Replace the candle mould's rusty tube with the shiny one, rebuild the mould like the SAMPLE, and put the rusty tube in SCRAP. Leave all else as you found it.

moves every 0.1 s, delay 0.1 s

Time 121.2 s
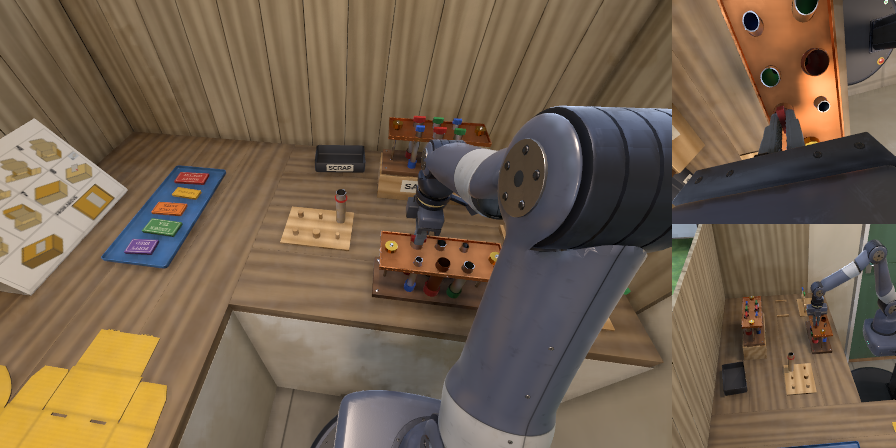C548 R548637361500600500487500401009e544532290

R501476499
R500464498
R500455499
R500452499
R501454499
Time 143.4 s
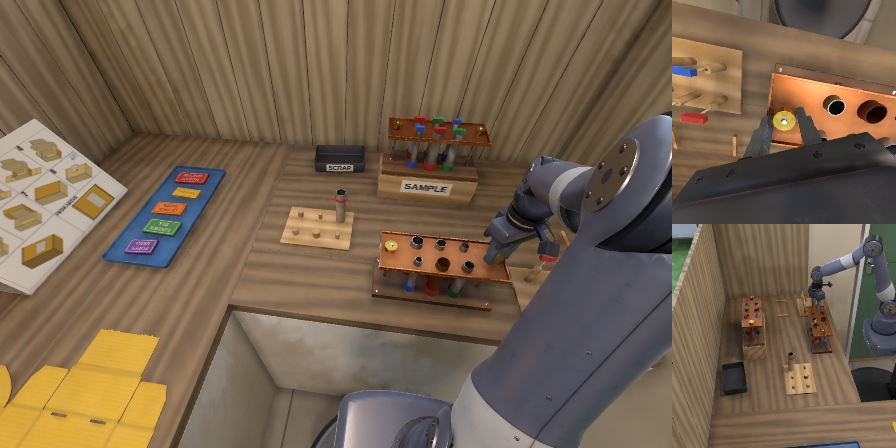C548 R590638348500600501406500466036e559532286

R500500499500556500500
R500499499500557500500
R500499500500558500500
R500500500500557500500
R500500499500557501500
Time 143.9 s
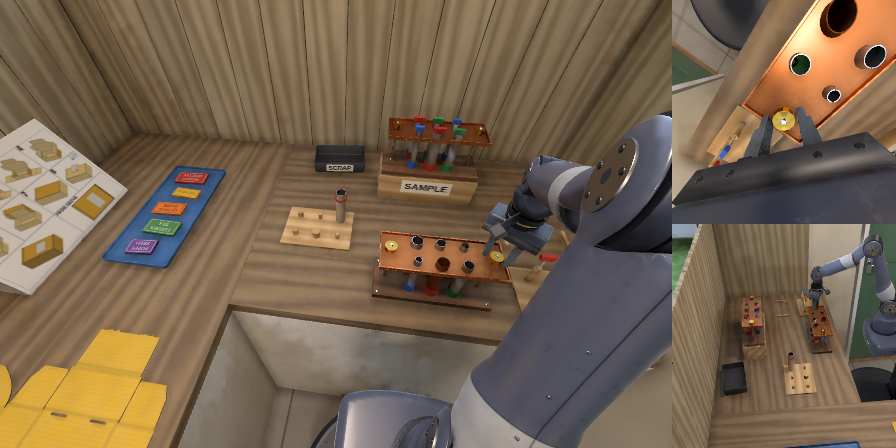C548 R590638348501600500432500574036e559532286

R500499499500557500500
R500499499500557500500
R500500500501558500500
R500500499500556500500
R500499499500556500500
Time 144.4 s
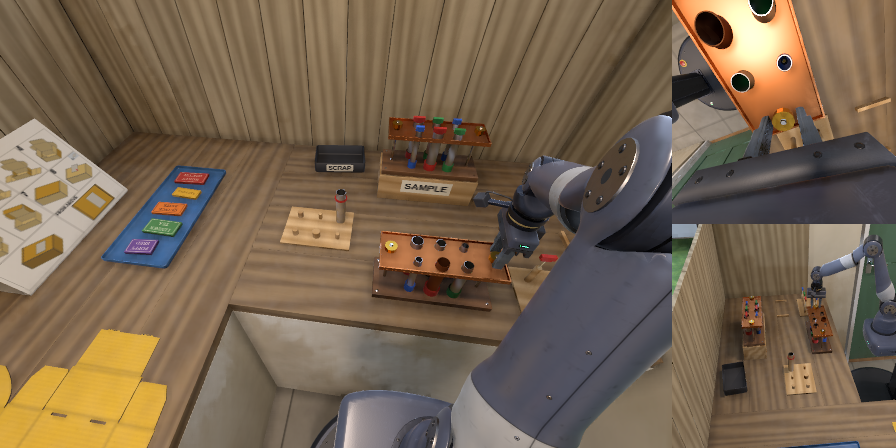C548 R590638348500600500523500597036e559532286

R500499500500557500500
R500500499500558500500
R500500499500557500500
R500500499500553500500
R500499500500546500500
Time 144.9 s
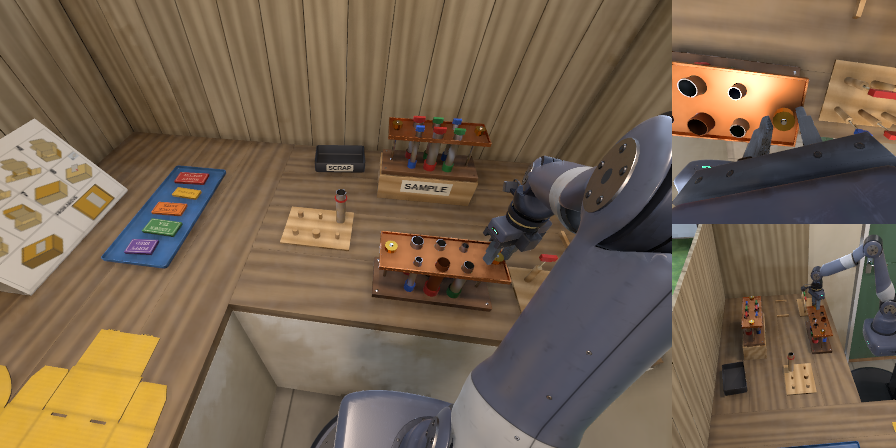C548 R590638348500600500598500518036e559532286

R500500500500532499500
R500500499500515499500
R500499499500503500500
hold
hold
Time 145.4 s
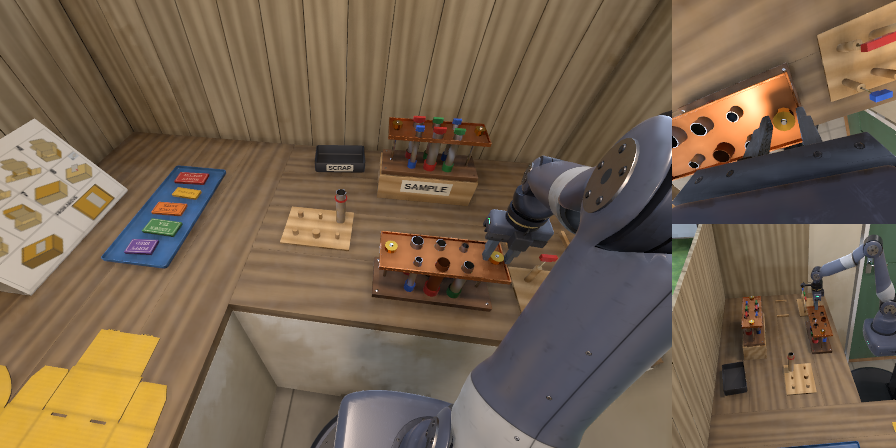C548 R590638348500600500598500480036e559532286

R500500499500500500500
R500500499500500500484
hold
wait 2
R500500500500497500500
R500500500500482500500
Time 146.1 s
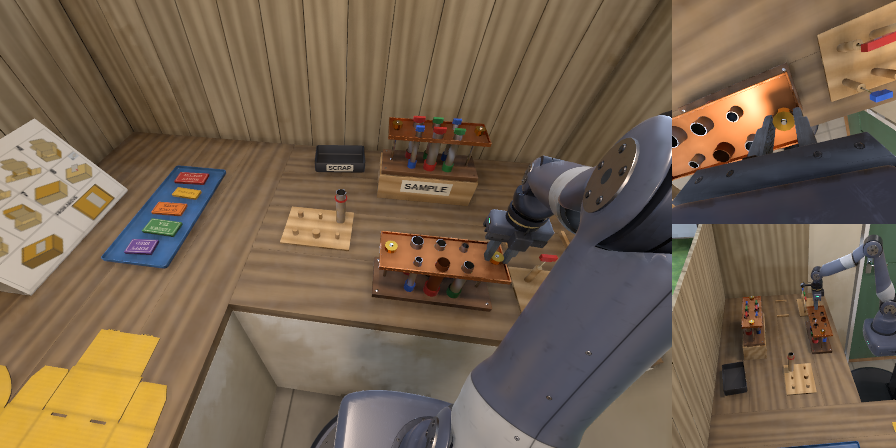C548 R590638348500600500598500480028e559532286

R500500500500465500500
R500500500500453500500
R500500500500446500500
R500500500500443500500
R500500500500443500500
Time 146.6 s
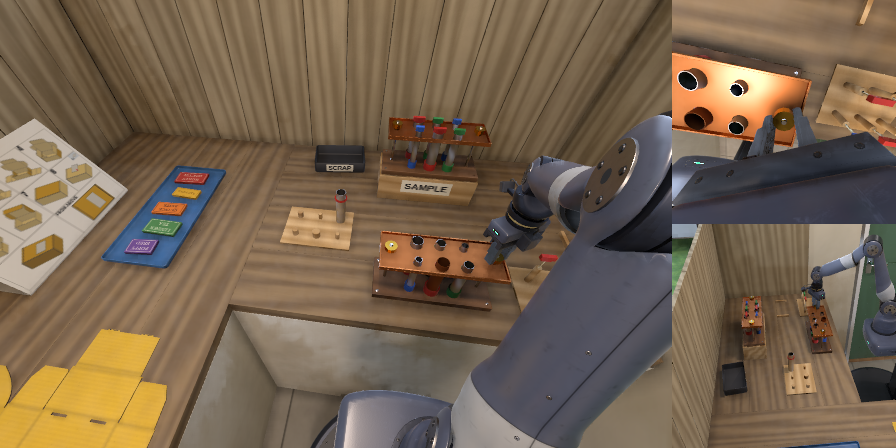C548 R590638348500600500589500545028e559532286

R500500500500443500500
R500500500500443500500
R500500500500443500500
R500500500500443500500
R500500500500443500500
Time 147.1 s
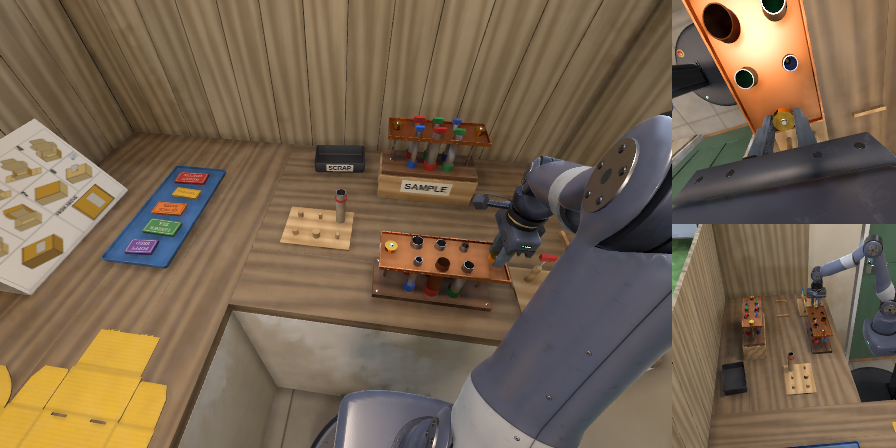C548 R590638348500600500514500599028e559532286

R500500500500443500500
R500500500500442500500
R500500500500442500500
R500500500500442500500
R500500500500443500500
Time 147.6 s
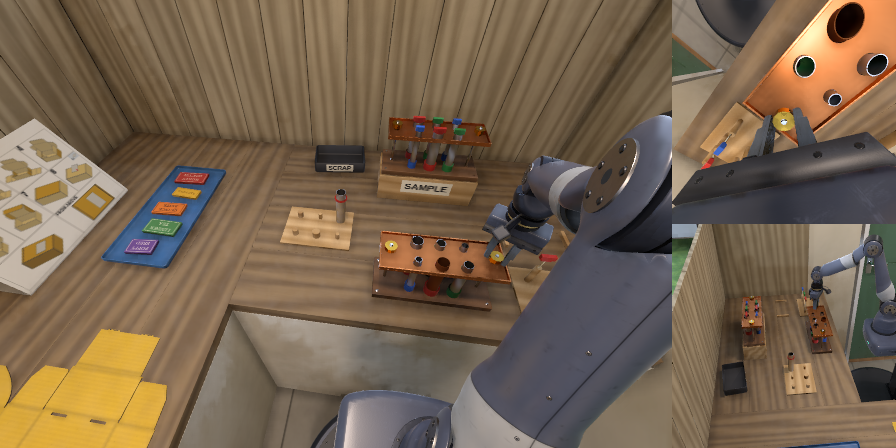C548 R590638348500600500414500551028e559532286

R500500500500443500500
R500500500500444500500
R500500500500443500500
R500500500500444500500
R500500500500442500500
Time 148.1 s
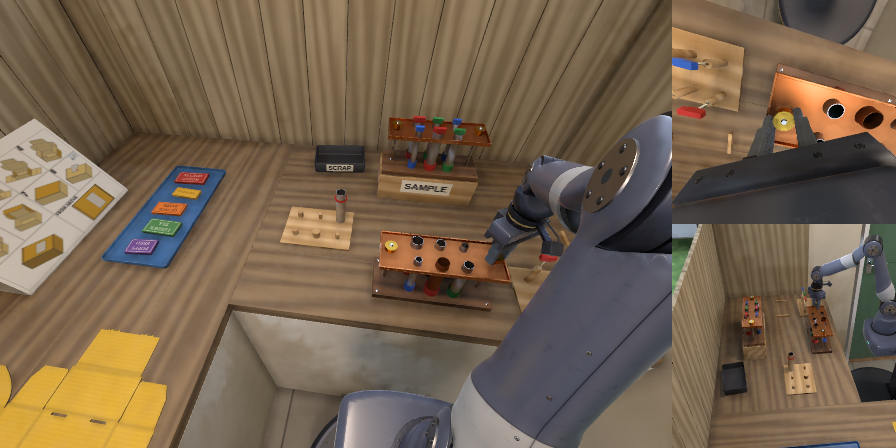C548 R590638348500600500409500459028e559532286

R500500500500443500500
R500500500500444500500
R500500500500443500500
R500500500500442500500
R500500500500444500500
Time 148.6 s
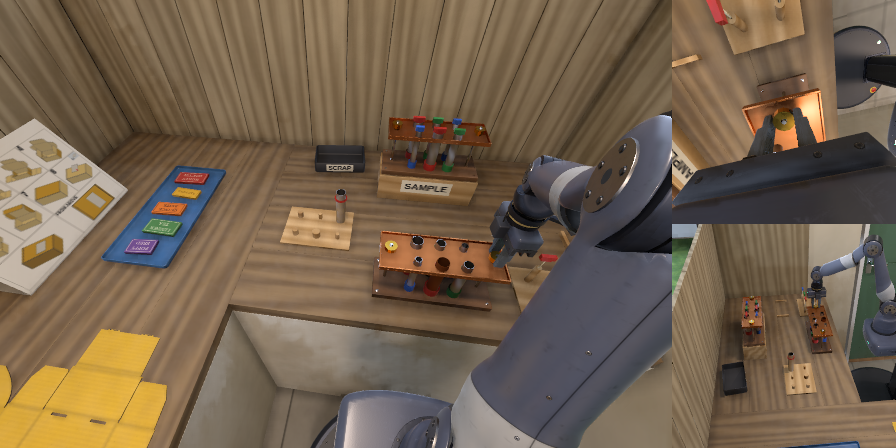C548 R590638348500600500503500400028e559532286

R500500500500449500500
R500500500500459500500
R500500500500476500500
hold
hold
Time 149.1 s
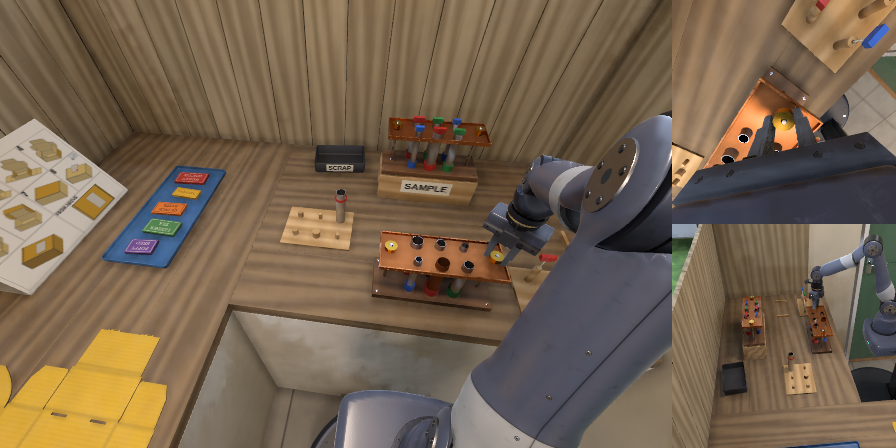C548 R590638348500600500573500432028e559532286

R500500500500500500500
R500500500500500500514
R500500500500500500508
hold
hold
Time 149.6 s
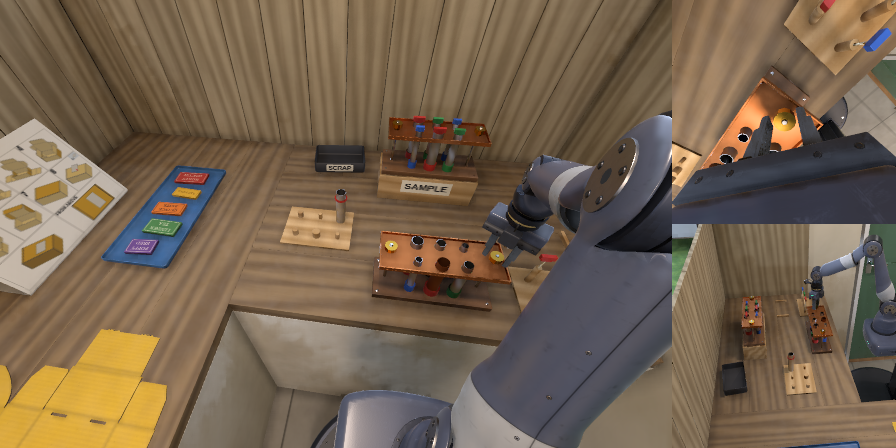C548 R590638348500600500574500433036e559532286

R500499499500503500500
R500499499500518500500
R500500499500535500500
R500500499500548500500
R500500499500553500500
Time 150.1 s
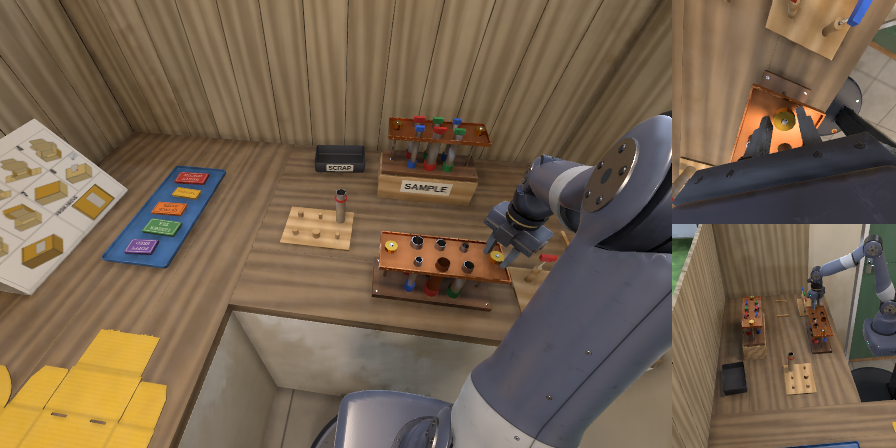C548 R590638348500600500546500411036e559532286

R500499499500556500500
R500499499500557500500
R500499500500558500500
R500500500500557500500
R500500499500558500500
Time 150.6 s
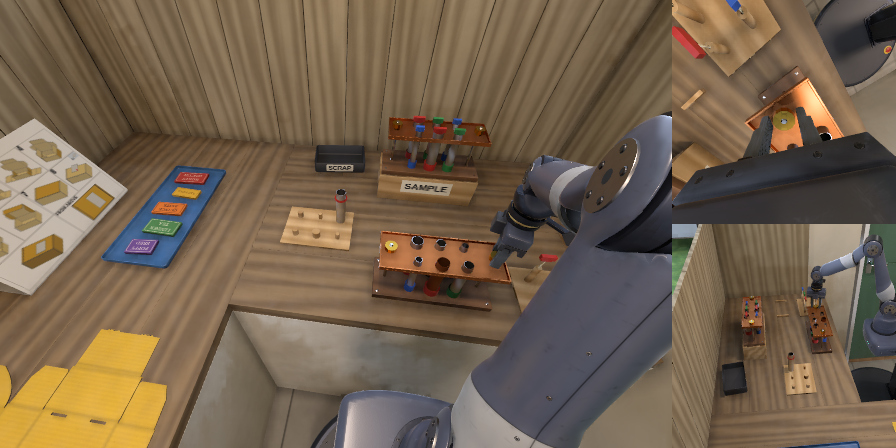C548 R590638348500600500445500416036e559532286

R500500499500557500500
R500499499500558500500
R500500500500558500500
R500500499500558500500
R500500499500558500500
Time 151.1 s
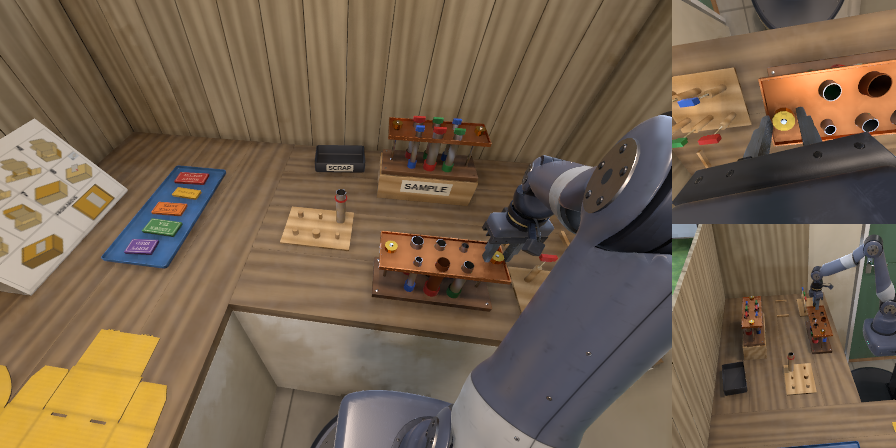C548 R590638348500600500400500497036e559532286

R500499499500557500500
R500499500500558500500
R500499500500557500500
R500500499500557500500
R500500499500558500500
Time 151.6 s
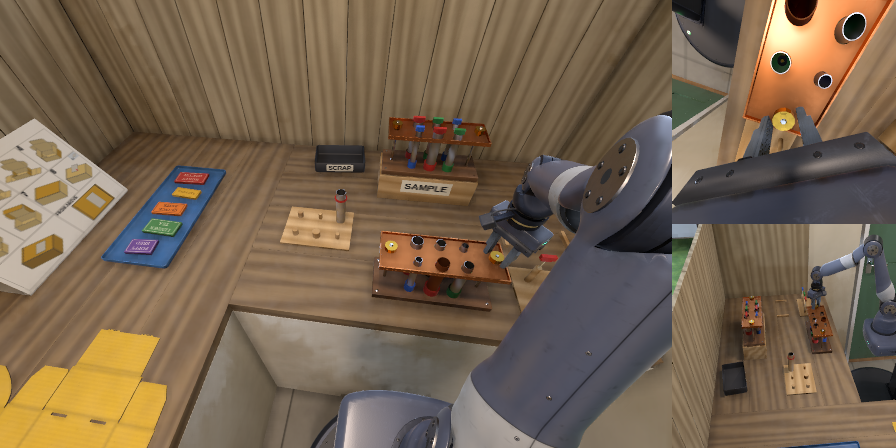C548 R590638348500600500449500586036e559532286

R500500499500557500500
R500500500500558500500
R500499500501557500500
R500499500501557500500
R500499499500557500500
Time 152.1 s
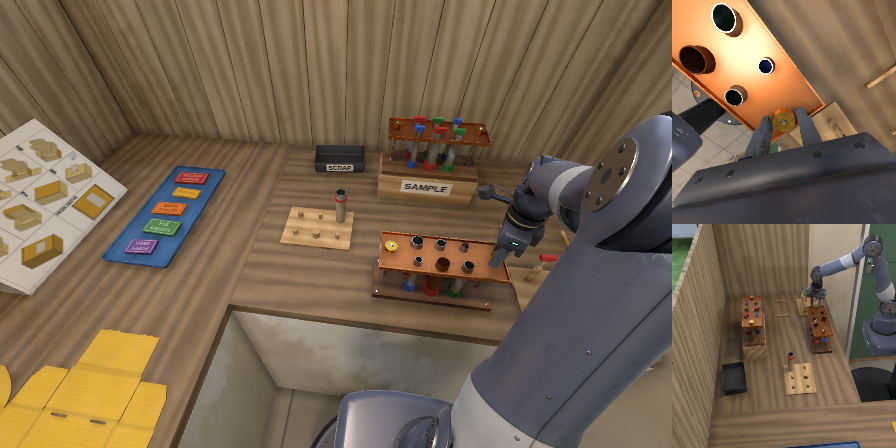C548 R590638348500600500560500580036e559532286

R500500499500558500500
R500500499500556500500
R500500499500549500500
R500500500500541500500
R500499500500524500500
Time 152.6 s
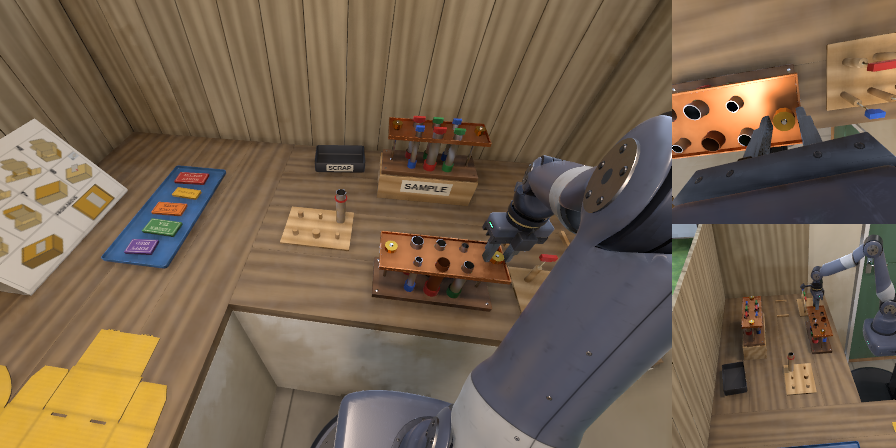C548 R590638348500600500600500493036e559532286

R500499499500508500500
hold
hold
R500500500500500500484
hold
hold
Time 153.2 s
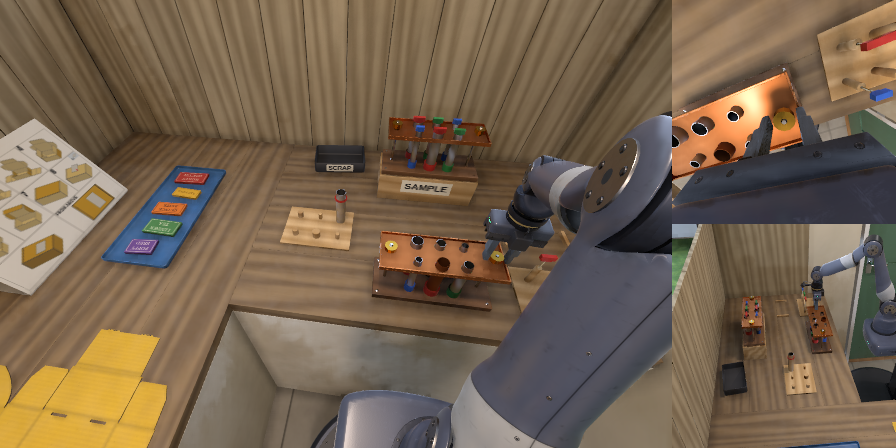C548 R590638348500600500598500479035e559532286

R500499499
R500499499500497500500
R500499499500482500500
R500499499500464500500
R500499499500452500500
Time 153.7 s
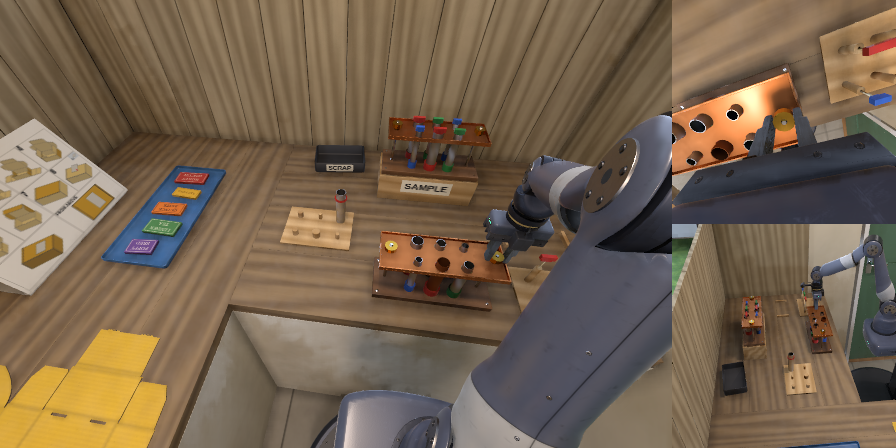C548 R590638348500600500599500484028e559532286

R500499499500446500500
R500499499500444500500
R500499499500443500500
R500499499500442500500
R500499499500443500500
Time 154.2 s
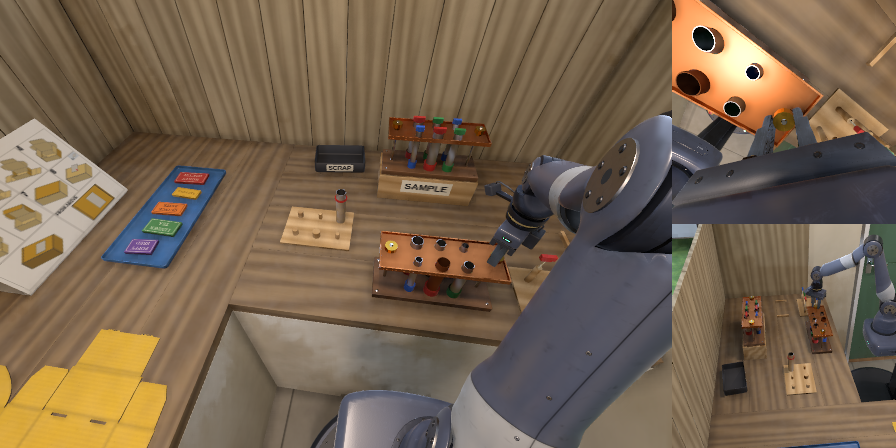C548 R590638348500600500563500578028e559532286

R500499499500443500500
R501499500500443500500
R501499500500442500500
R501499500500443500500
R501499500500444500500
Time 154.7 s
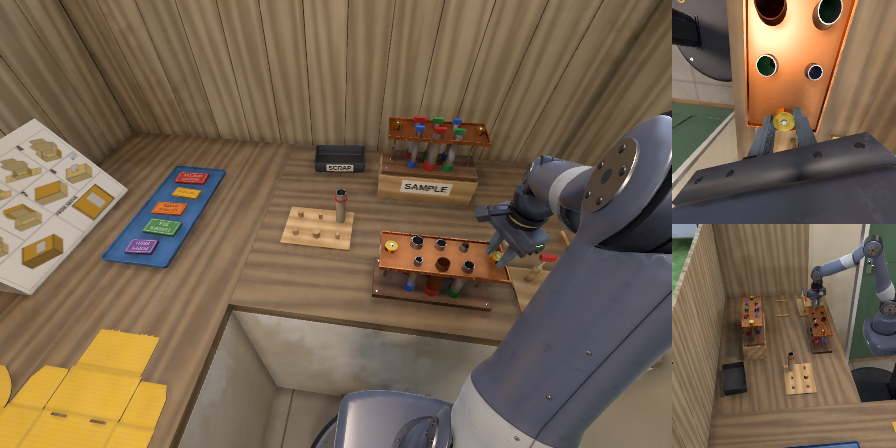C548 R590638348500600500471500596028e559532286

R501499500500443500500
R500499500500442500500
R500499500500443500500
R500499500500443500500
R500499500500443500500
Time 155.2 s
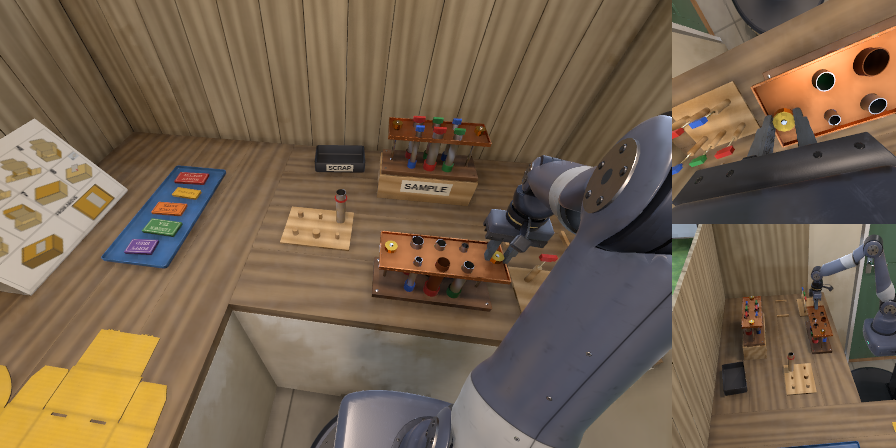C548 R590638348500600500401500511028e559532286

R500499500500442500500
R500499500500442500500
R500499500500443500500
R500499500500443500500
R500499500500443500500
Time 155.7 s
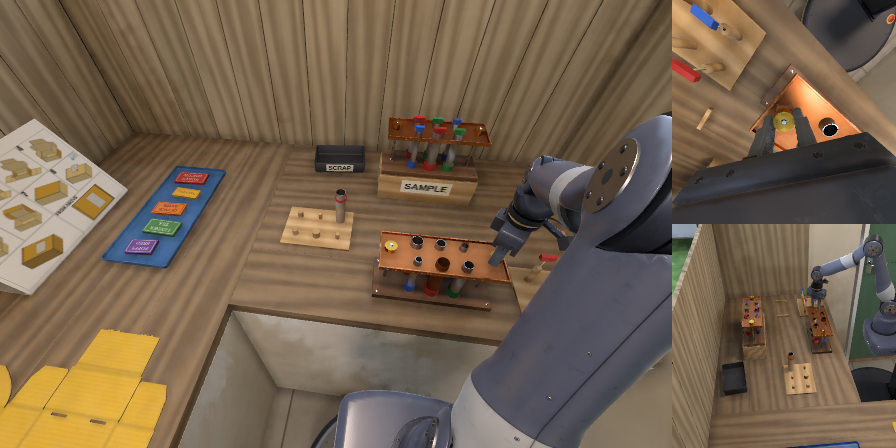C548 R590638348500600500443500418028e559532286

R500499500500443500500
R500499500500442500500
R500499500500444500500
R500499500500451500500
R500499500500460500500
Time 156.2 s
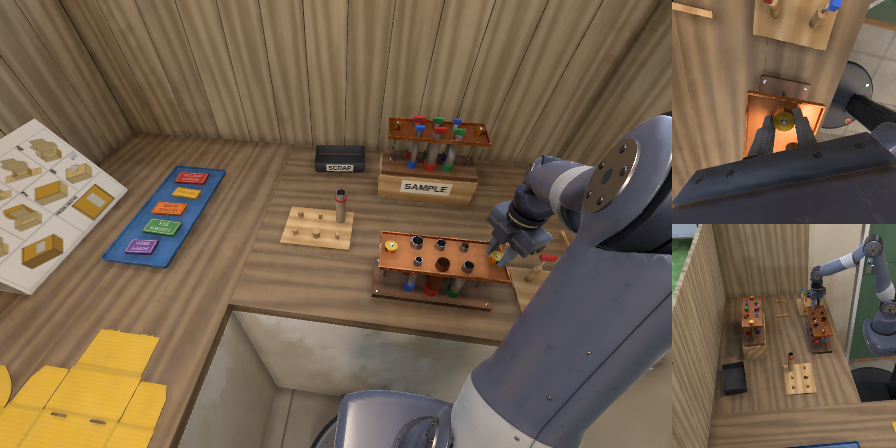C548 R590637348500600500544500410028e559532286

R500499499500476500500
hold
R500499499500499500500
hold
R500499499500500500514
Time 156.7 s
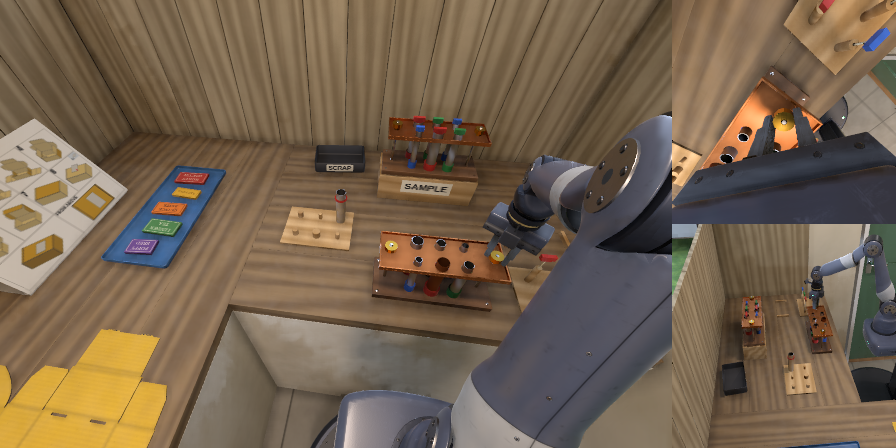C548 R590637348500600500574500433028e559532286

R500499499500500500508
hold
hold
R500500500500503500500
R500500500500518500500
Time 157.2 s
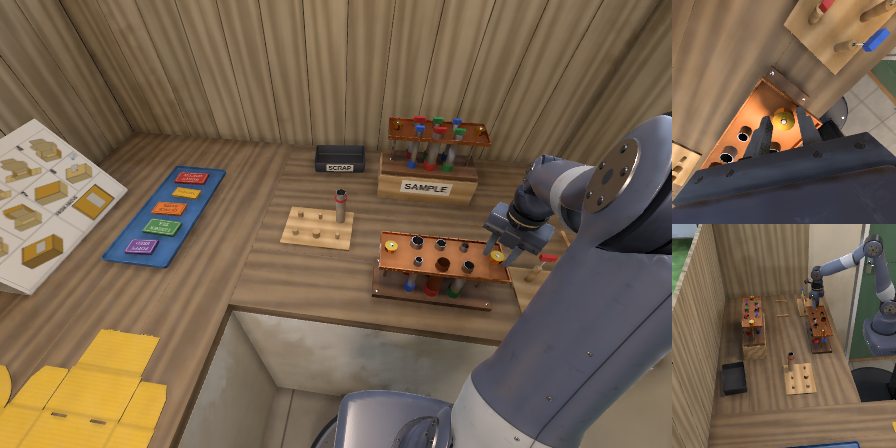C548 R590637348500600500574500433036e559532286

R500500499500536500500
R500500499500549500500
R500499499500555500500
R500499500500557500500
R500499500500557500500
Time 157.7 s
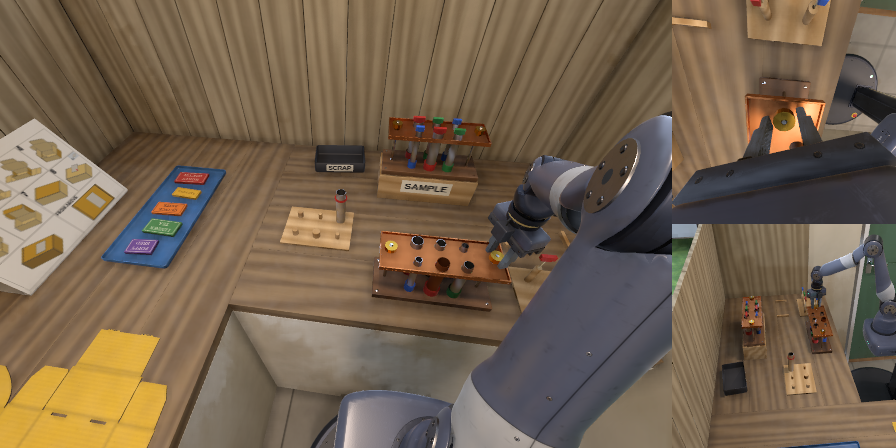C548 R590637348500600500515500401036e559532286

R500500499500558500500
R500500499500557500500
R500500499500558500500
R500500500500558500500
R500500499500558500500
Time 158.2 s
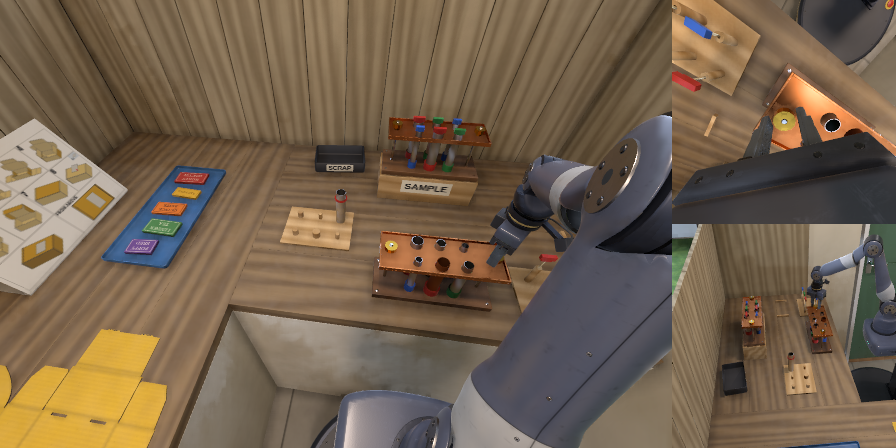C548 R590637348500600500420500440036e559532286

R500499499500558500500
R500499499500557500500
R500499500500557500500
R500500500500558500500
R500500499500557500500
